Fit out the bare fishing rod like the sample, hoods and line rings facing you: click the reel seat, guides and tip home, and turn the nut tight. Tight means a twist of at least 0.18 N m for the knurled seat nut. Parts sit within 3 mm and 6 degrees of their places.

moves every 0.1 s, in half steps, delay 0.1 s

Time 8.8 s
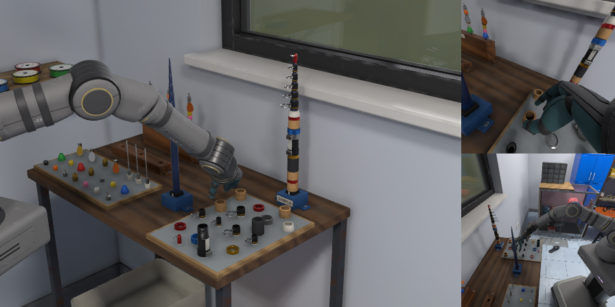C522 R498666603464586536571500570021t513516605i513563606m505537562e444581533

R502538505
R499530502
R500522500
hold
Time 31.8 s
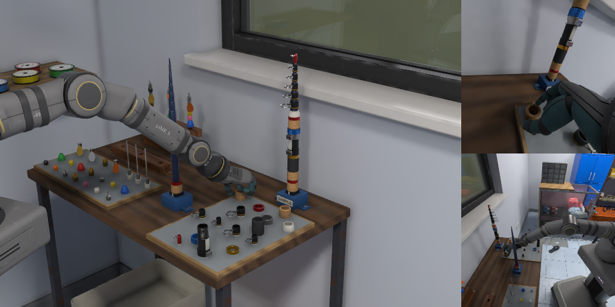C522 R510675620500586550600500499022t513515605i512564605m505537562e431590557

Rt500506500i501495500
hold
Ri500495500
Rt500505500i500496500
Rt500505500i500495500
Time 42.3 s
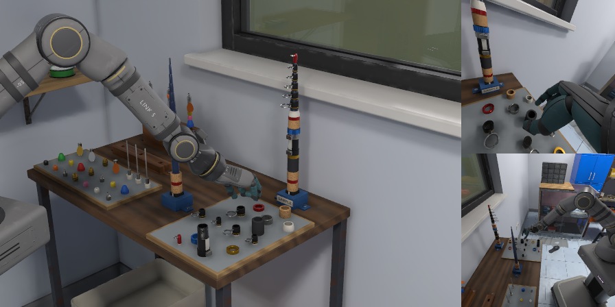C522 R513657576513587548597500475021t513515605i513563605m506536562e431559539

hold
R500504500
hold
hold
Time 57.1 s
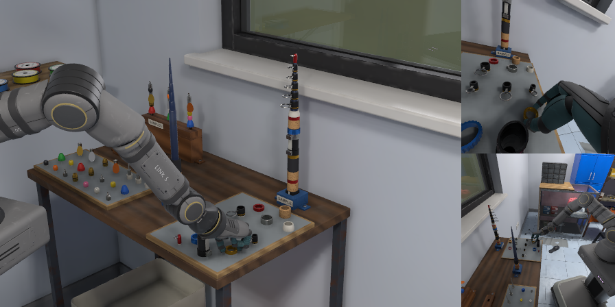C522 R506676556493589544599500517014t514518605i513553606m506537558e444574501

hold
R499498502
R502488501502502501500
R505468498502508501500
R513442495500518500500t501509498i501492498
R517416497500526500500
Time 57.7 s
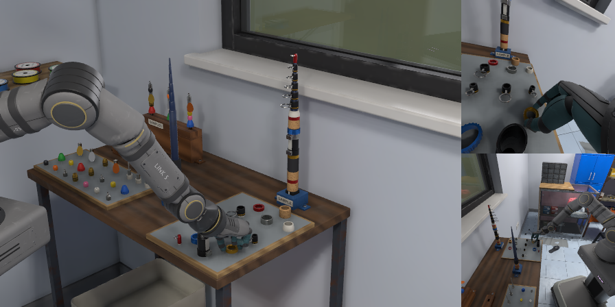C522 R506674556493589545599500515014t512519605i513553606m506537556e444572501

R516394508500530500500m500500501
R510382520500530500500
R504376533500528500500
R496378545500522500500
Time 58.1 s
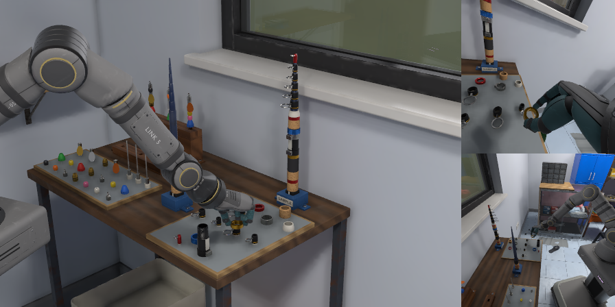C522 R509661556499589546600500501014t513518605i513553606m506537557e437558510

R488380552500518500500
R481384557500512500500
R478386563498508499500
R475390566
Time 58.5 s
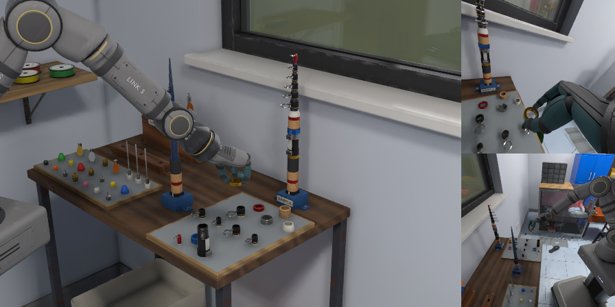C522 R508637565506589545599500487014t513518605i513553606m506537557e424545522

R471394568
R466396570500496500500
R462400573500492500500
R459402576499488502500e461482494
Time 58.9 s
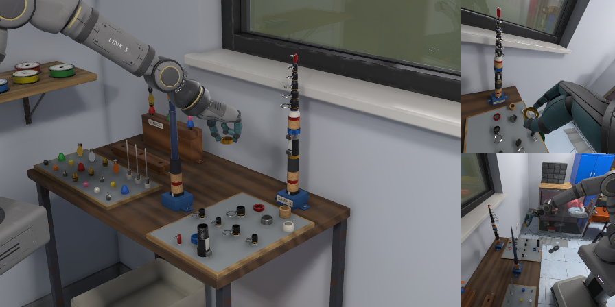C522 R503618577507589545599499486014t513518605i513553606m506537557e412539528

R455406578500486500500
R453408579500484500500
R448412579500480500500
R445416582500474500500
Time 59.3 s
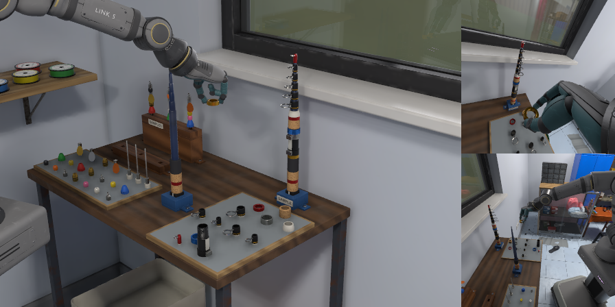C522 R495601590503589545600500493014t513518605i513553606m506537557e405536528

R441422580500470500500
R436426582500464500500
R430432584500460500500
R431448578501456503500
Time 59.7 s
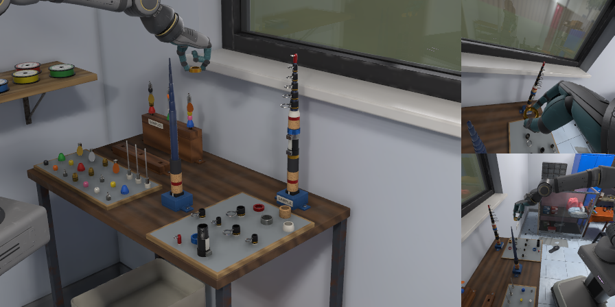C522 R485587604496589545599499510014t513518605i513553606m506537557e402535528

R436466569501456503500t502510498i501491497
R449488551502462501500
R465508532500474500500m500500499
R481518515500484500500t501509499i501492498
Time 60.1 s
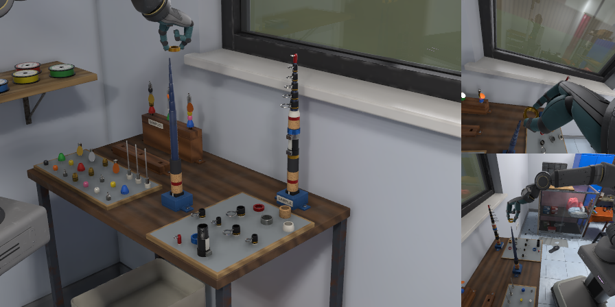C522 R473580617484589542594500535014t514519605i513553606m506537557e403535529

R492514507m499500500
hold
R500502500
hold
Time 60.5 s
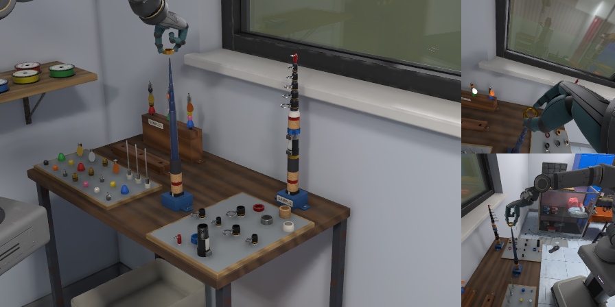C522 R471582619481589541591500542014t514519605i513554606m505537557e404536529

hold
R502510496
R503526495
R504554495
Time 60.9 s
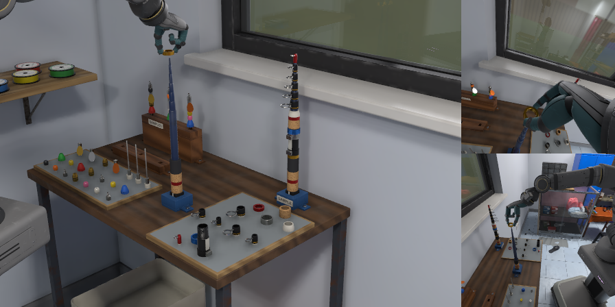C522 R471583618481589541591500542014t514519605i513554606m505537557e404536529

R504580497
R504606502
R502624501
R502636501
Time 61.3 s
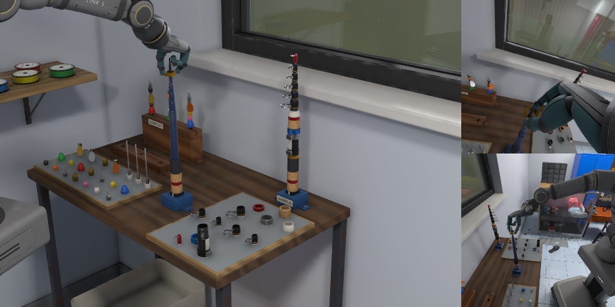C522 R471598618481589541591500542014t514519605i513554606m505537557e405536530

R502638501
R502638501
R502636501
R500632500t499508498i501491498
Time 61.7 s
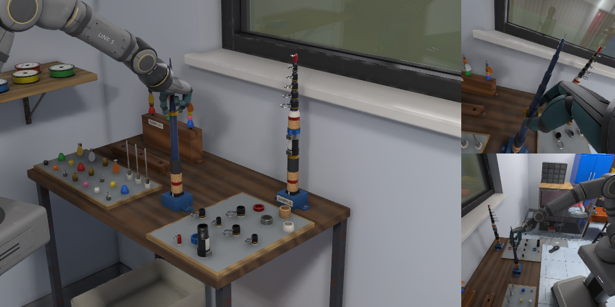C522 R471622618481589541591500542014t514519605i513554606m505537557e413541533

R503622499
R500600500
R502574501
R500550500
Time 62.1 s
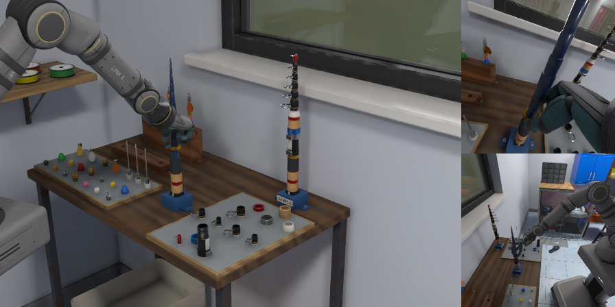C522 R472642618481589541591500542014t513518605i513554606m505537557e423549537

R500534500t501507499i501493498
R500520500t500502500i500498500
Rt500499500i500501500
Rt500499500i500501500
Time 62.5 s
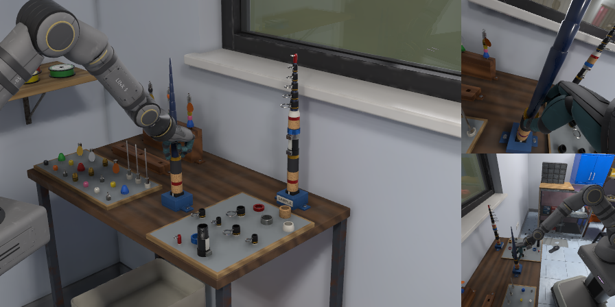C522 R472648618481589541591500542015t513518605i512554607m505537557e426553539

Rt500498500i500502500
Rt500498500i500503500
Rt500495499i500507499m500500501
Rt500495499i500509499m500499503
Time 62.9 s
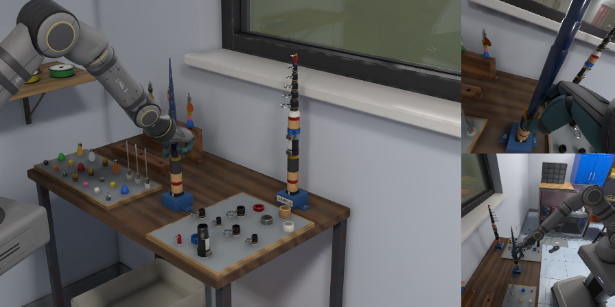C522 R472648618481589541591500542019t513515605i513557607m505537557e426553539

Rt500498499i500506499
Rt500502500m500499503
Rt500503500m500501503
Rm500501502
Ri500499500
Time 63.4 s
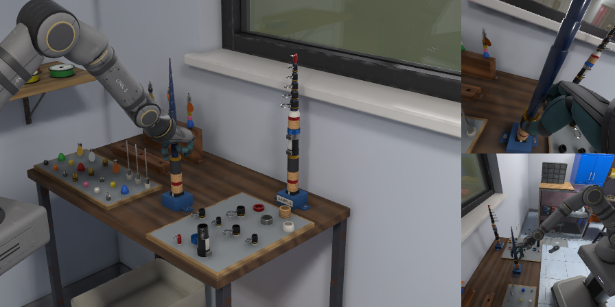C522 R472648618481589541591500542023t513514604i513564605m505536561e426553539

Rt500501500
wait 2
R509496482
R518494462t500502500i500498500
R529494430504500502500t500503500i500497500
R536494406505500503500t500505499i500494499m500500498
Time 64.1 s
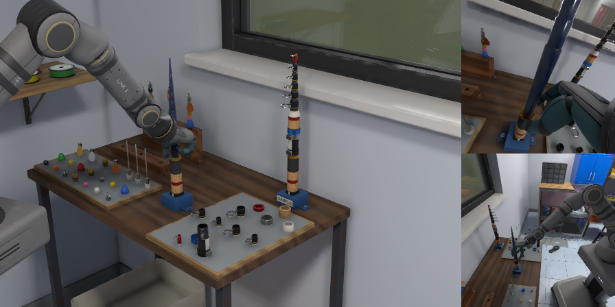C522 R473648616481589541591500542021t513516604i513563605m505537562e427553537

R540496386507498503500t500501500i500499500m500500501
R536496375509496504500m500500501
R531496371511492505500
R529494367513492506500
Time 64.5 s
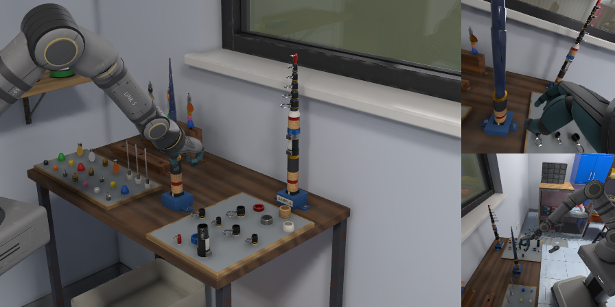C522 R479647598479587544591500542017t513518604i513560605m505536562e434554516

R527492366512490508500
R525494365514488509500
R527496366514486509500
R529504367514486507500
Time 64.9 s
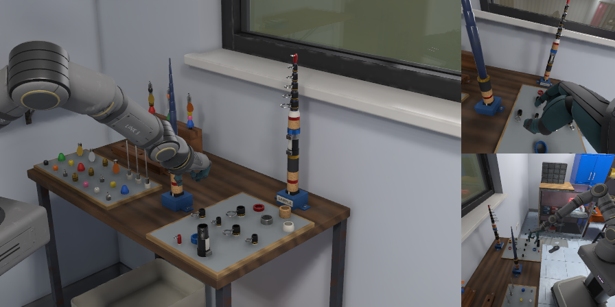C522 R482646575473583549588500548018t513518604i513561605m505537562e434564487

R529514381513488506500e461598397
R526528399510490507500
R519540434506492505500
R511544463
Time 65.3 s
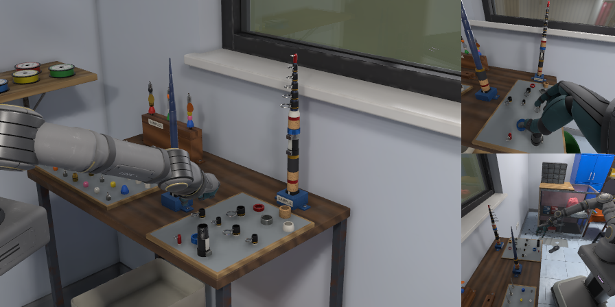C522 R487648554466578553584499555018t513518604i513561605m505537562e428580467

R504534487
hold
hold
hold
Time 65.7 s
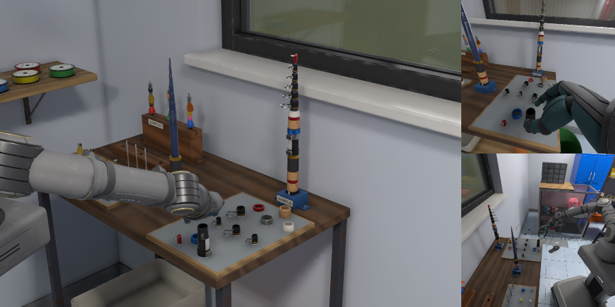C522 R488654549464577553583500556018t513518604i513561605m505537562e427587465

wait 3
R501498503
hold
hold
R501500503
hold
hold
R507510519502498501500
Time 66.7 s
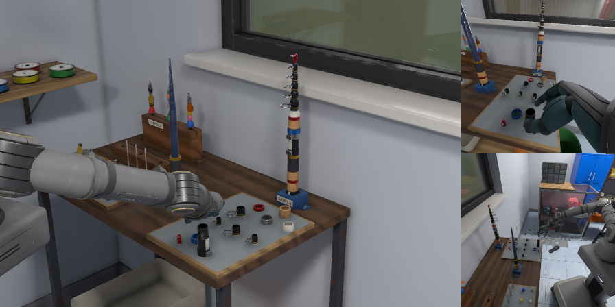C522 R488654549464577553583500556018t513518604i513561605m505537562e428587465

R511522532
R514536536
R509544527
R506544516
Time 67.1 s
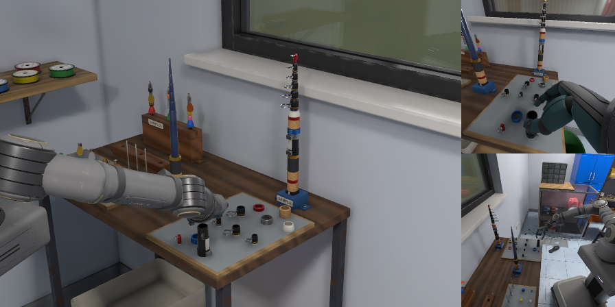C522 R490658553463576553582500557018t513518604i513561605m505537562e431590467

R501540507
R501530503
R500522500
R500512500
